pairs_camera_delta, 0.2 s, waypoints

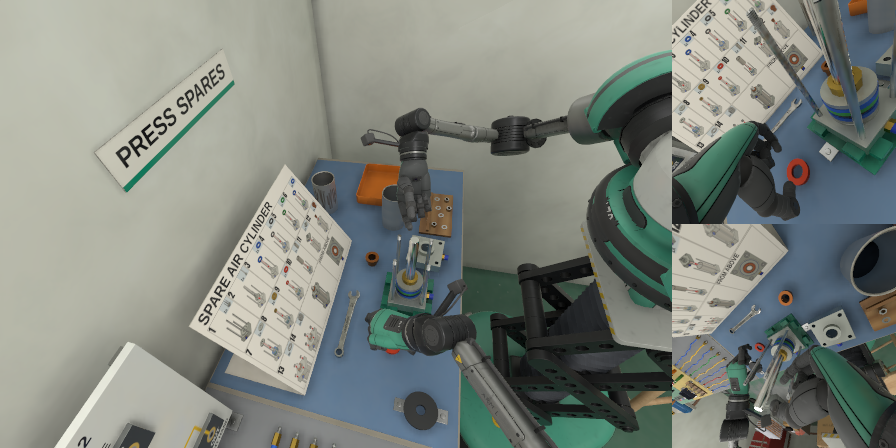R 159 -10 687, -4 79 -61, 9 61 78, 14, tips 15 26 125, 15 67 126, 6 44 75, -10 41 66, -22 39 60. L 119 250 694, 11 66 74, 82 36 -44, 28, tips 15 -17 110, 16 -76 110, 6 -44 72, -10 -41 64, -21 -40 58. Base. Camera 729, -10 -67 -74

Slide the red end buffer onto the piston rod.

R: position x=+0 y=+0 z=+0 rotation rx=-1.0 ry=+0.8 rz=+0.0 grip=-1 thumb thumb_x=-1 thumb_y=+0 thumb_z=-1 index index_x=+0 index_y=+1 index_z=+0 middle middle_x=+0 middle_y=+0 middle_z=+0 ring ring_x=+0 ring_y=+0 ring_z=+0 little little_x=+0 little_y=+0 little_z=+0 | L: position x=+0 y=+2 z=+2 rotation rx=-0.2 ry=-0.1 rz=+0.8 grip=-3 thumb thumb_x=+0 thumb_y=-2 thumb_z=-1 index index_x=+0 index_y=+2 index_z=-1 middle middle_x=+0 middle_y=+0 middle_z=-2 ring ring_x=+0 ring_y=+1 ring_z=-2 little little_x=+0 little_y=+0 little_z=-3 | base forward=+0 left=+0 turn_left=+0.0
